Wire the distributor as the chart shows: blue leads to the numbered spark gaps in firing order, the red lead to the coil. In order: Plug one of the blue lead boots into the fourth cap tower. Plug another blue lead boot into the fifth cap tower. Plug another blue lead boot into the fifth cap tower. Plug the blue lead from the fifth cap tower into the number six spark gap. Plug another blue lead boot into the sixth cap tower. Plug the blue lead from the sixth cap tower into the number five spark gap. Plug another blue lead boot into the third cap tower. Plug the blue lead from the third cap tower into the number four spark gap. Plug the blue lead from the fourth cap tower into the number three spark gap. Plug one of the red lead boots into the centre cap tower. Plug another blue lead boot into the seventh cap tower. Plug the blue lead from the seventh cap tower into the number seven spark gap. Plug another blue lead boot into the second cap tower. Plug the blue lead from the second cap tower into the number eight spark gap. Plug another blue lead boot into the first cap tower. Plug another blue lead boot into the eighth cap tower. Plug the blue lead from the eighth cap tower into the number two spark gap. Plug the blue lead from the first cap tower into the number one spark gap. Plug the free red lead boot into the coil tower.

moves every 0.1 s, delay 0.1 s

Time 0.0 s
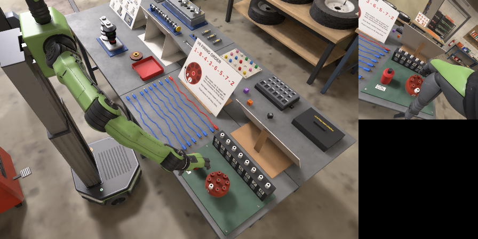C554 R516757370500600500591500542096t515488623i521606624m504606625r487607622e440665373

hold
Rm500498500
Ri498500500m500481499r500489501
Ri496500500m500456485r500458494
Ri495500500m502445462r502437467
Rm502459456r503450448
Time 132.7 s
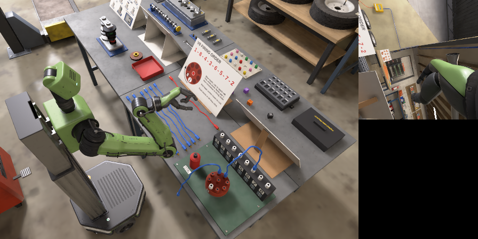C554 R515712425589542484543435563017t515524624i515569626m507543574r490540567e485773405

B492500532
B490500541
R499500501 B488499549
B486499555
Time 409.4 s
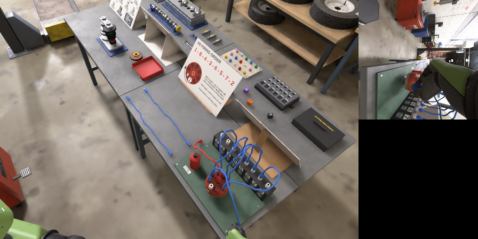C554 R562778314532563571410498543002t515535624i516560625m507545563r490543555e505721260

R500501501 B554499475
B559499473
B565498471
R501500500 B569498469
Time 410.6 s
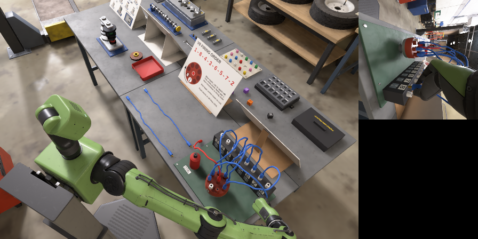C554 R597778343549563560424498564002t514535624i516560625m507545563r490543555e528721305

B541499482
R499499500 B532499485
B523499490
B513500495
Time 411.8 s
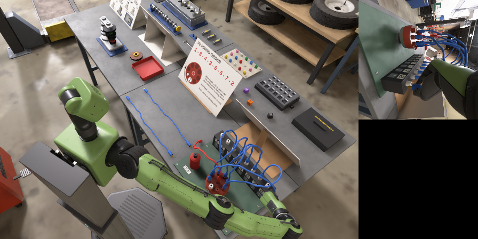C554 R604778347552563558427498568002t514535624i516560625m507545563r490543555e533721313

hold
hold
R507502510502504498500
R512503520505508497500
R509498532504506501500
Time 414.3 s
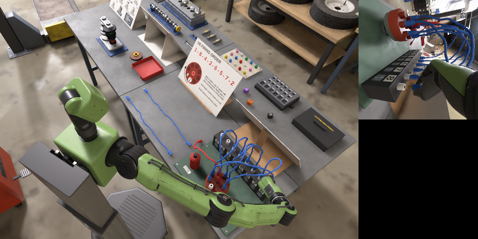C554 R605779363551566555431492572002t514535624i516560625m507545563r490543555e534718314

hold
hold
hold
hold
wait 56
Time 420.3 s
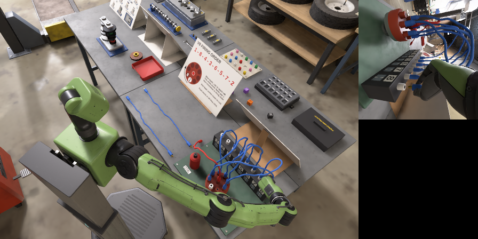C554 R605779363551566555431492572002t514535624i516560625m507545563r490543555e534718314

hold
R500501501500501500500
R500502501
R500504501500501500500
R500504501500502500500
R500505500
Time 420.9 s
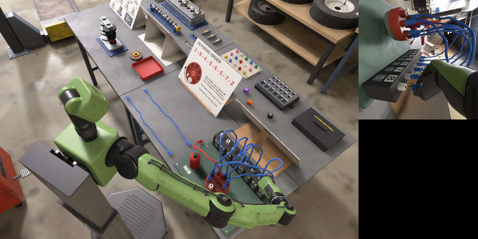C554 R605780364552566555433492574002t514535624i516560625m507545563r490543556e534719314

R500504500
R500504500500501500500
R500504501500502500500
R500503500
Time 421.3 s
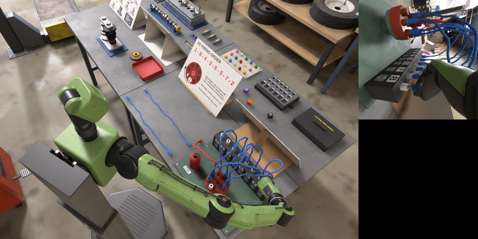C554 R605782363553566554434492575002t514535624i516560625m507545563r490543555e534720314

R501502500500502500500
R501502500
R501502500
R501501499499501500500
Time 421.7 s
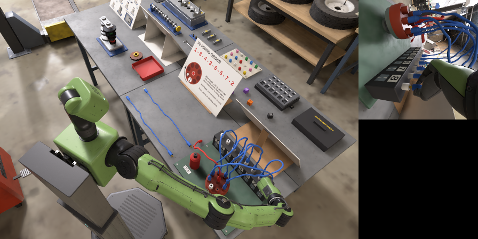C554 R605783363554566553435492576002t513535624i516560625m507545563r490543555e534721313

hold
R501501500
hold
hold
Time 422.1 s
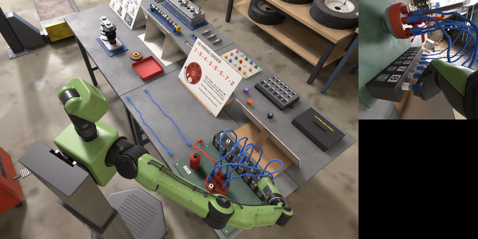C554 R605783363554566552436492576002t514536624i516560625m507545563r490543555e534720313

R501502499500501500500
R502502499
R502503499500502500500
R502504499
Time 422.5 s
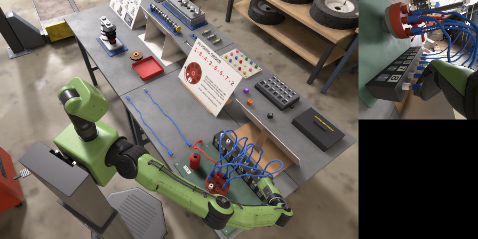C554 R605783363554566552436492577002t514536624i516560625m507545563r490543555e533721313

R502505499499502500500
R502505499
hold
hold
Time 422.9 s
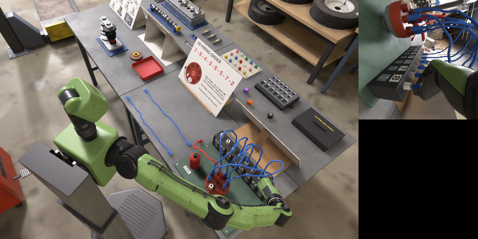C554 R606784363555566551438492578001t514536624i515561625m507545563r490543555e533721313

hold
R502504499500502500500
R502507498
R502509498500503500500
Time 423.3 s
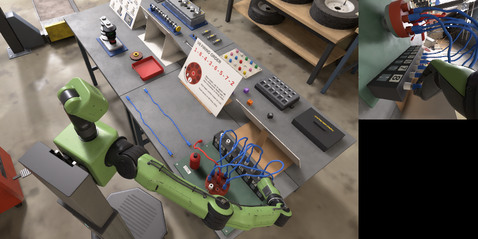C554 R606784363556566551439491578001t513537624i515561626m507545563r490543555e533722313

R503510497499503500500
R504511497499504500500
R504512497
R504510497500503500500
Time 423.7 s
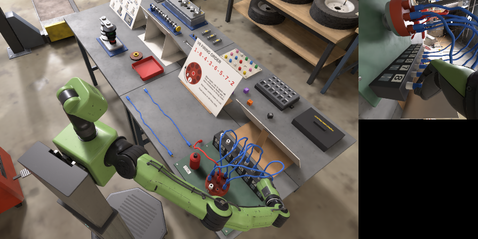C554 R606786363557566549441491580000t513539623i515564626m507545563r490543556e533723312

R504510496
hold
R504509497499502501500t508535480i510454475
R504509497
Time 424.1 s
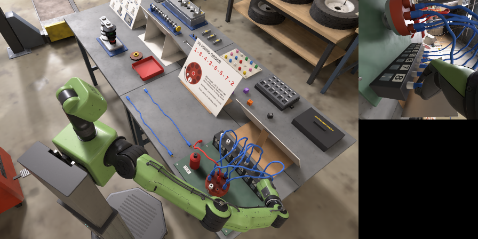C554 R606786362558565549442491581000t513541622i515565626m507545563r490543556e532724312

hold
R504509497499501500500t508534481i509456477
R502506499499499500500t506524488i507463483m500500502r500499502
R500503501499497500500t504503498i503484495m500499507r500498506
R500502501500497500500t502489501i500500499m500499506r500498506
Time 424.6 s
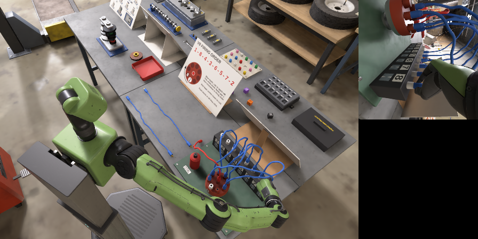C554 R606786362558565549442491581000t513540623i515565626m507545563r490543556e532724312

R499501501500498500500t502487502i500503500m500499508r500499506
Rt502488502r500499507
R499498500499498500500t501494501i500502500r500500507
R494489496500493500500t500499500m500501502r500500506
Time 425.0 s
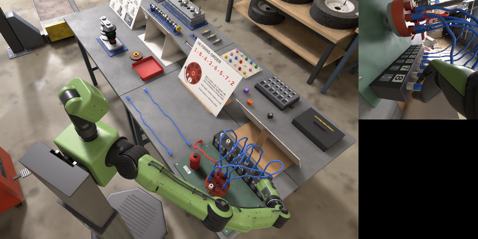C554 R606786363556565551439491579013t515527625i515567626m507543572r490540564e532723312

R489479489500487501500i500499500
R485470477500484504500i500499500r500500499
R482465468499486509500t500501500r500500497
R482465467495491516500
